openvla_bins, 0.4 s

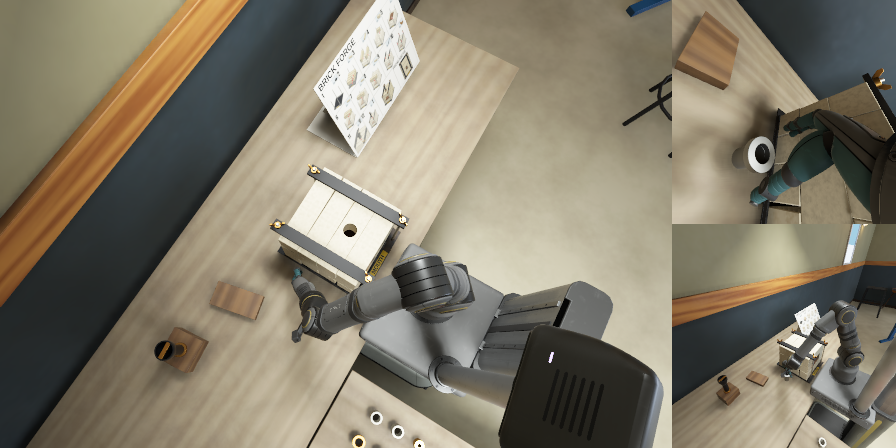R -79 178 1149, 15 17 97, -56 -80 23, 81, tips 13 -10 103, 18 88 104, 3 90 105. Base. Camera 1243, 0 -27 -96

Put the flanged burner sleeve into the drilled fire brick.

125 134 146 128 126 127 211 128 138 129 128 124 129 128 121 128 128 128 128
